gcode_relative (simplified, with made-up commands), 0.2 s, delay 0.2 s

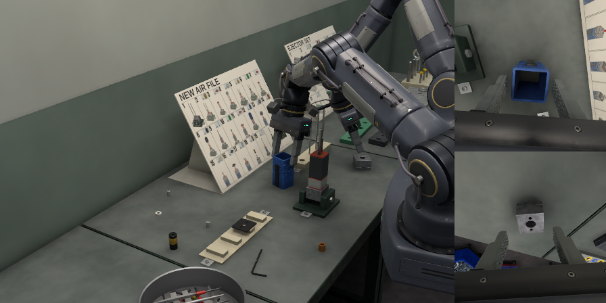R 313 -386 79, -35 -14 -93, 39 -92 0, 61. L 480 -204 86, 9 19 -98, 88 -47 -1, 61. Base. Camera 77 1126 721, 36 -84 -41, -92 -39 -2

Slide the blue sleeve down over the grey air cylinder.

T2 G91 G1 X0.0 Y0.0 Z0.0 A0.0 B0.0 C0.0 S37.1
